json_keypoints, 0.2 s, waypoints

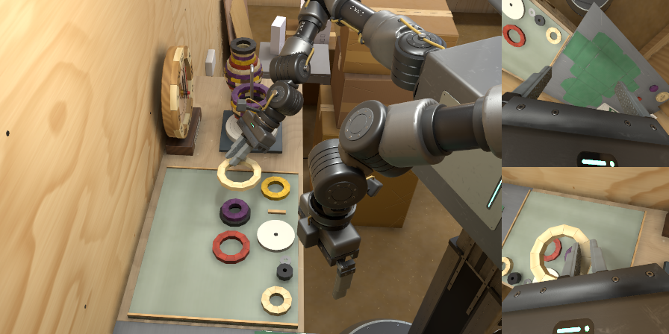R 431 -444 178, 71 4 -71, 5 -100 0, 17. L 454 59 396, 0 0 -100, 0 100 0, 110. Base. Camera 741 461 1091, -26 -66 -70, -93 37 0
{"right": {"points": [345.9, -448.7, 262.8, 429.7, -425.9, 178.0, 431.7, -462.9, 178.0]}, "left": {"points": [453.7, 58.8, 515.6, 453.5, 123.9, 395.6, 453.6, -6.1, 395.6]}, "base": [0.0, 0.0, 0.000]}

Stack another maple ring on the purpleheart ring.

{"right": {"points": [322.9, -494.4, 285.6, 407.0, -479.3, 200.8, 408.3, -499.3, 200.8]}, "left": {"points": [453.7, 59.4, 515.5, 453.7, 124.5, 395.5, 453.8, -5.5, 395.5]}, "base": [-0.1, 0.0, 0.000]}
